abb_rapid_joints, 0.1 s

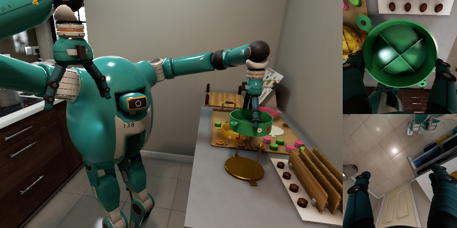R joints 109 95 -56 119 129 -113 -31, 289 -301 357, 0 0 -100, 0 100 0, 126, tips 0 -75 146, 12 74 147, -12 74 147. L joints 101 55 -68 76 -84 100 -16, 552 210 234, 6 3 -100, 51 -86 0, 126, tips 0 82 141, 12 -80 143, -12 -80 143. Torso joints 481. Base. Camera 801 -537 519, -61 71 -36, 75 66 3
T_ROB_R: MoveAbsJ [108.9,95.1,-55.8,118.9,128.6,-112.6,-31.0], vmax, fine, tool0;
T_ROB_R: g_MoveTo 126.1;
T_ROB_R: Set_thumb [0.0,-74.9,145.6];
T_ROB_R: Set_index [11.5,73.6,146.7];
T_ROB_R: Set_middle [-11.5,73.6,146.7];
T_ROB_L: MoveAbsJ [100.7,54.6,-68.5,75.6,-84.4,100.3,-15.5], vmax, fine, tool0;
T_ROB_L: g_MoveTo 126.1;
T_ROB_L: Set_thumb [0.0,82.3,141.2];
T_ROB_L: Set_index [11.5,-79.6,143.3];
T_ROB_L: Set_middle [-11.5,-80.0,143.0];
Set_torso [481.0];
Set_base [0.0,0.0,0.0];

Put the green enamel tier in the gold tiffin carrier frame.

T_ROB_R: MoveAbsJ [108.8,95.1,-55.8,118.9,128.5,-112.6,-31.1], vmax, fine, tool0;
T_ROB_L: MoveAbsJ [100.1,55.2,-67.7,77.5,-84.3,99.8,-23.3], vmax, fine, tool0;
T_ROB_L: Set_thumb [0.0,54.1,150.3];
T_ROB_L: Set_index [11.5,-56.5,150.9];
T_ROB_L: Set_middle [-11.5,-57.3,150.7];
